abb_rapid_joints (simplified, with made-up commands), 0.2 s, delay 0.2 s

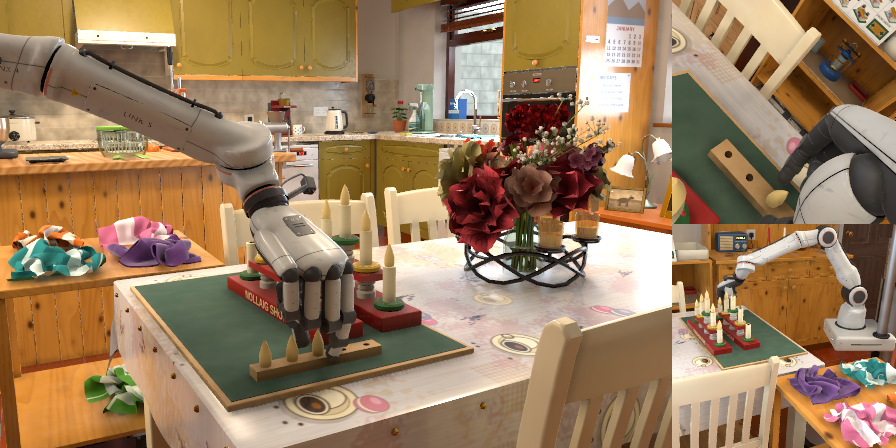R joints -8 27 88 -57 60 65, 740 -14 816, 0 0 -100, 62 -78 0, 24, tips 21 35 177, 22 98 178, 9 62 105, -14 57 94, -30 56 85. Torso joints 333. Camera 695 -863 1136, 8 98 -18, 100 -9 -1
MoveAbsJ [-7.5,27.4,88.0,-57.5,60.3,65.5], v10, fine, tool0;
g_MoveTo 23.8;
Set_thumb [21.4,34.7,176.8];
Set_index [21.6,97.9,178.4];
Set_middle [8.8,61.7,105.5];
Set_ring [-14.0,57.2,93.7];
Set_little [-30.4,55.6,84.6];
Set_torso [333.2];

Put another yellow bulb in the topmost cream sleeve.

g_MoveTo 1.0;
Set_thumb [21.5,51.8,176.9];
Set_index [22.0,85.1,178.7];
Set_middle [8.3,61.7,105.0];
Set_ring [-14.1,57.5,93.1];
Set_little [-29.6,55.6,84.5];
